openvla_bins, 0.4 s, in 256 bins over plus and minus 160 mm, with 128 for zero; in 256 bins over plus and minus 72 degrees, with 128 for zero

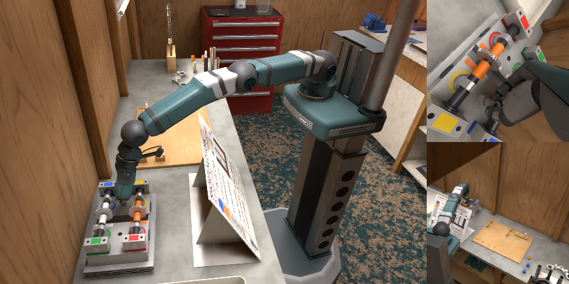R -284 166 992, -35 42 84, -9 87 -48, 3, tips 15 33 123, 16 58 125, 6 44 64. Base. Camera 846, 2 -81 -58

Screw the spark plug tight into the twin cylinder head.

126 127 129 96 202 164 0 128 128 128 128 127 128 128 128 128 128 128 128
